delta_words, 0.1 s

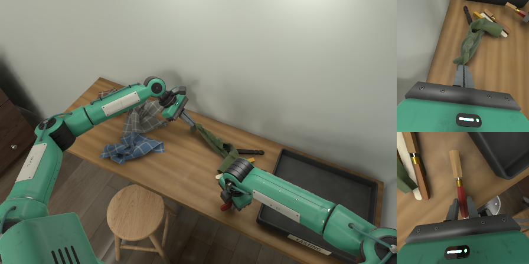R 117 892 360, 0 100 0, 54 0 -84, 21. L -26 854 680, 64 74 -23, -42 9 -90, 2. Base. Camera 927, 0 80 60, 100 0 0

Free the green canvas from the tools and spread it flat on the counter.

R right 12 up 1 near 2 ccw 8 close 4 L right 0 close 2 B500500500
